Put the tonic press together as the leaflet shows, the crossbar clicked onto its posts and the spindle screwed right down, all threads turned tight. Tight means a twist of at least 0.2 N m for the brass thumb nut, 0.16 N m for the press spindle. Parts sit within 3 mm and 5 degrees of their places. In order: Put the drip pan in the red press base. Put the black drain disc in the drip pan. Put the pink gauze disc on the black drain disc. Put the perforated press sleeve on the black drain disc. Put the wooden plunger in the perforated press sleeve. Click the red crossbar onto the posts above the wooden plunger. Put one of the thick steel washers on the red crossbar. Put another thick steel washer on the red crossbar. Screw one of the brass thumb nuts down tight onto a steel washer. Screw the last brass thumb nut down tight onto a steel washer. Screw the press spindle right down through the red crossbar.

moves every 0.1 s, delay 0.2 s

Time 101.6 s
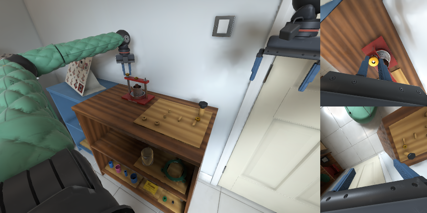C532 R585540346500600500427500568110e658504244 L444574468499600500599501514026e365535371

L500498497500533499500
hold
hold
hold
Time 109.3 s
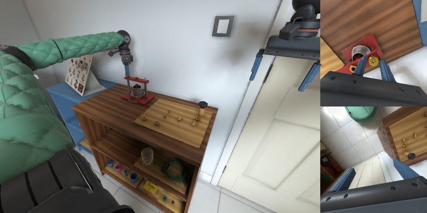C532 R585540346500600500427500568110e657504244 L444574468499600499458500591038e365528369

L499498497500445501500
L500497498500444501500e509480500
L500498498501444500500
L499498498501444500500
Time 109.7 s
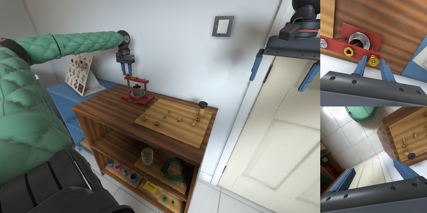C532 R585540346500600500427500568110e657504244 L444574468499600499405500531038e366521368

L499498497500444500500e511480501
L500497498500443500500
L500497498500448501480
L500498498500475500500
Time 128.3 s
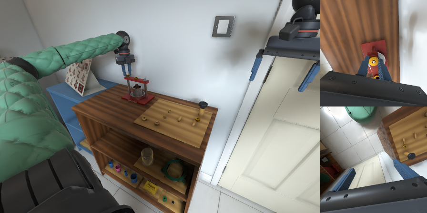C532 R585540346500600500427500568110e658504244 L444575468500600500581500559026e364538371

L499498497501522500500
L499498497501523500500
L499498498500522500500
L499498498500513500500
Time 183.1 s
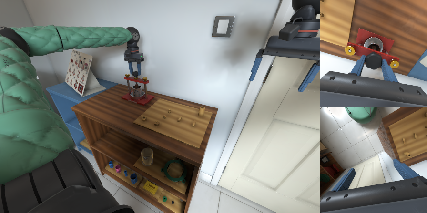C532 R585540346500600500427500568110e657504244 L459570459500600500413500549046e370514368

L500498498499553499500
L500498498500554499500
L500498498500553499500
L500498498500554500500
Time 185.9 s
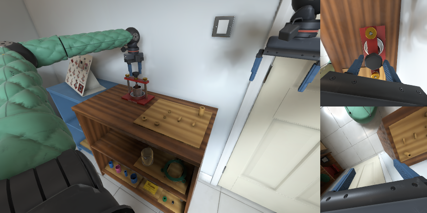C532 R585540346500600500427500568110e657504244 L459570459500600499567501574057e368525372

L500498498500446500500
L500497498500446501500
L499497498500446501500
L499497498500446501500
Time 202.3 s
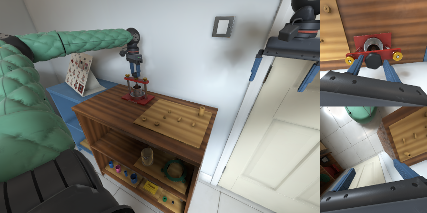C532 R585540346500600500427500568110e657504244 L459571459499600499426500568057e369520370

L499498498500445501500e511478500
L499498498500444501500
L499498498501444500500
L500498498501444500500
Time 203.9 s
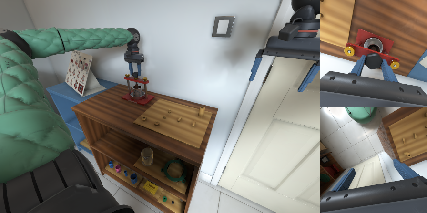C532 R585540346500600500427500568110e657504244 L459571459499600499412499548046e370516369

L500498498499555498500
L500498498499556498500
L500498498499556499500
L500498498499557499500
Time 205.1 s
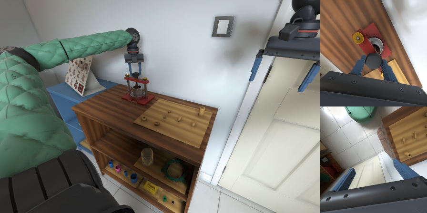C532 R585540346500600500427500568110e657504244 L459571459500600499599500514046e368530372

L500498498499553499500
L500497498500534499500
hold
hold
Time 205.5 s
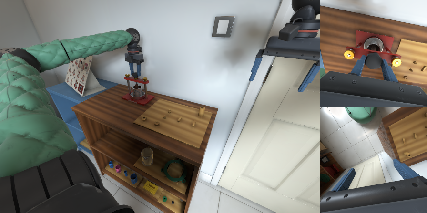C532 R585540346500600500427500568110e657504244 L459571459499600499580500440046e368531373

L499497498500500499500
L499497498500499499511
L499498498499493499500
L500499498499483499500
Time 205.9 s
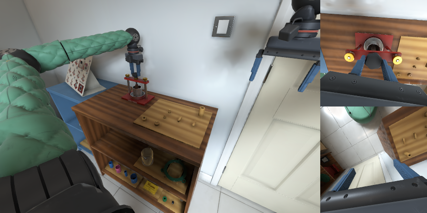C532 R585540346500600500427500568110e657504244 L459571459500600499578500437046e368531373

L500499498500467500500
L500499498501454500500
L499498498501448500500
L499498498500446500500e505492502
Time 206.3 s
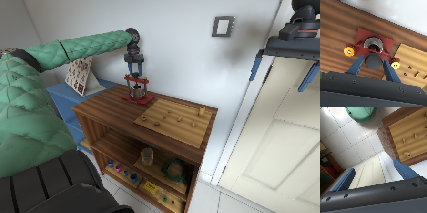C532 R585540346500600500427500568110e657504244 L459571459500600499595499468057e368531373

L499497498500446501500
L499498498500447501500
L500498498500447500500
L500498498500447500500
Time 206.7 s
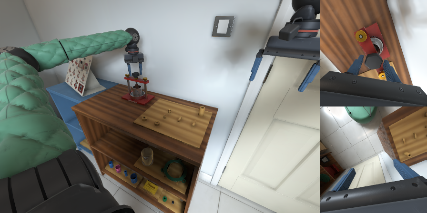C532 R585540346500600500427500568110e657504244 L459571459500600500589500545057e368530372

L499498498500446501500
L499498498500447501500
L499498498501447501500
L499498498501447501500e506489502
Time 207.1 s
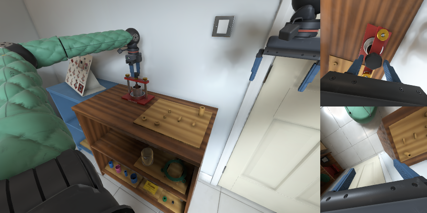C532 R585540346500600500427500568110e657504244 L459571459500600500530500595057e368526372

L500497498500446500500
L500498498500447500500
L499498498500446501500
L499498497500452501485
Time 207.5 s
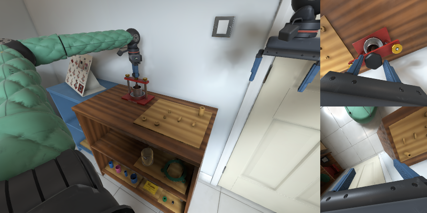C532 R585540346500600500427500568110e657504244 L459572459499600500453500588057e368523371

L499497498501476500500
L499497498501506500500
L499498498500531499500
L500498498500547499500
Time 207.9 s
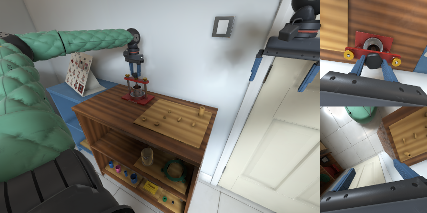C532 R585540346500600500427500568110e657504244 L459571459498600500417499555046e369519370

L500498498500553500500
L500498498499554500500
L500498498499555499500
L500498498499553499500
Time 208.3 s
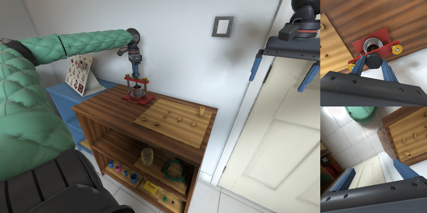C532 R585540346500600500427500568110e657504244 L459571459499600500470499595046e368523371

L499498498499553499500
L499498498499554499500
L500498498500493500500
hold
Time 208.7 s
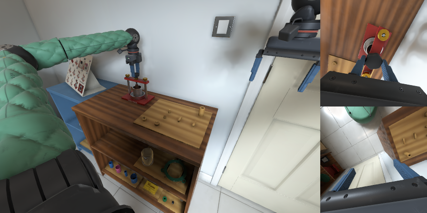C532 R585540346500600500427500568110e657504244 L459571459500600500546500589046e368528372

hold
hold
hold
L500498498501506500492
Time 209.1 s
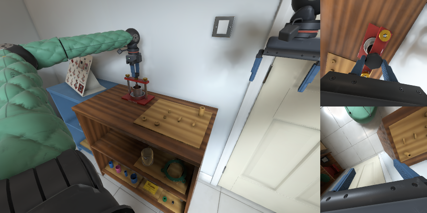C532 R585540346500600500427500568110e658504244 L459571459500600500533500594046e368527372

L500498498501513500500
L500498498501516500500
L500498498501516500500
L500498498501510500500
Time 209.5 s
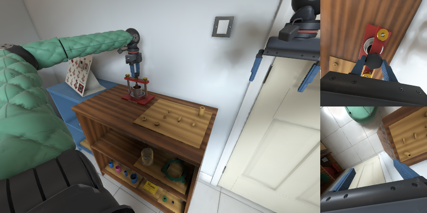C532 R585540347500600500427500568110e657504244 L459571459500600500544500590046e368528372

hold
L500498498500502500500
hold
hold
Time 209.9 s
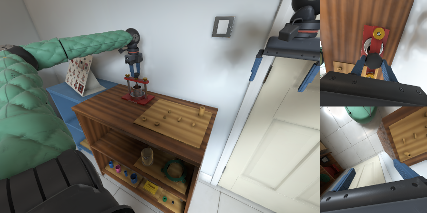C532 R585540346500600500427500568110e658504244 L459571459500600500553500585046e368528372

L500498498500501500519
hold
hold
hold
L499497498
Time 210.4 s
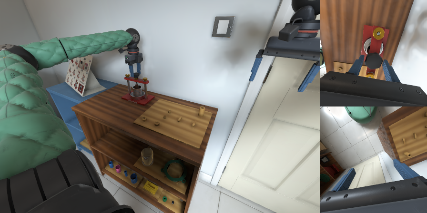C532 R585540346500600500427500568110e657504244 L459571459500600500554500584064e368528372

L499490498
L499481498
L500469497
L501461494
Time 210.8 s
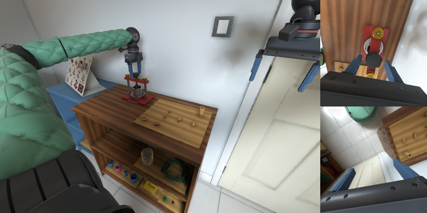C532 R585540346500600500427500568110e657504244 L459569459500600500554500584065e368527372

L501456486
L502458479
L502463473
L503470471
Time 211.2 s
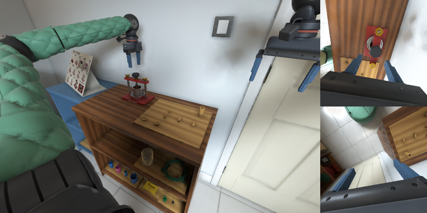C532 R585540346500600500427500568110e657504244 L460553456500600500554500584065e369520370

L503478475
L502485482
L501492490500500500500
hold
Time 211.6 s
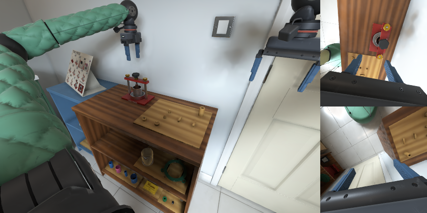C532 R585540347500600500427500568110e657504244 L461542446500600501554500584065e366519368

hold
hold
hold
hold
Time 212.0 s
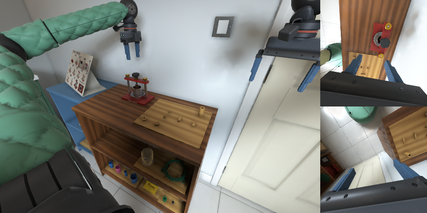C532 R585540347500600500427500568110e657504244 L461541444500600501554500584065e366519367

hold
hold
hold
hold
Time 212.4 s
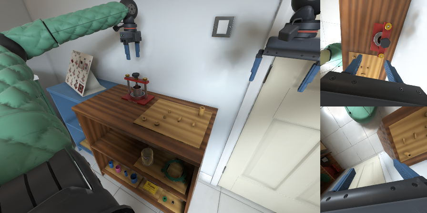C532 R585540347500600500427500568110e657504244 L461541444500600501554500584065e366519367

done
